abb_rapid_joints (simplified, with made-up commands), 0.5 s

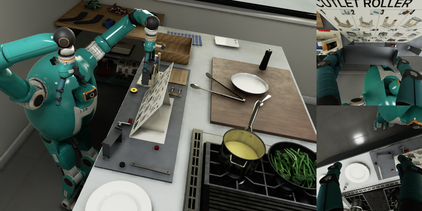R joints 4 143 42 93 -31 108 128, 278 -266 405, 0 0 -100, 0 100 0, 126, tips 0 -75 146, 12 74 147, -12 74 147. L joints 136 81 -94 103 -53 103 -27, 367 254 317, -1 0 -100, 22 -98 0, 118, tips 0 68 146, 12 -67 147, -12 -67 147. Torso joints 485. Base. Camera 909 -946 1078, -28 73 -62, 90 43 10
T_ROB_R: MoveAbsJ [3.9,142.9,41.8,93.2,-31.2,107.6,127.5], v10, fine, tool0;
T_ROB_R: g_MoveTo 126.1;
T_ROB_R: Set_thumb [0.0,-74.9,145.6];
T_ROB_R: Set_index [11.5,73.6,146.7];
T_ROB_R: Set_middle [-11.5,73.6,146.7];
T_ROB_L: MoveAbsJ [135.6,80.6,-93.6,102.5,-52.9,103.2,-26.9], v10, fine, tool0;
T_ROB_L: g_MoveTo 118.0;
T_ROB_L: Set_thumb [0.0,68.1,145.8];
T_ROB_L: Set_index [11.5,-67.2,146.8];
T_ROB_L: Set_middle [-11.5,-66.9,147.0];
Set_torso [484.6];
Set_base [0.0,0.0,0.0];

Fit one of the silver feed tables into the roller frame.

T_ROB_R: MoveAbsJ [3.9,142.9,41.7,93.2,-31.2,107.6,127.6], v10, fine, tool0;
T_ROB_L: MoveAbsJ [130.8,98.6,-90.9,104.5,-55.3,98.9,-38.2], v200, fine, tool0;
T_ROB_L: g_MoveTo 103.3;
T_ROB_L: Set_thumb [0.0,47.1,149.5];
T_ROB_L: Set_index [11.5,-50.3,149.7];
T_ROB_L: Set_middle [-11.5,-50.5,150.4];
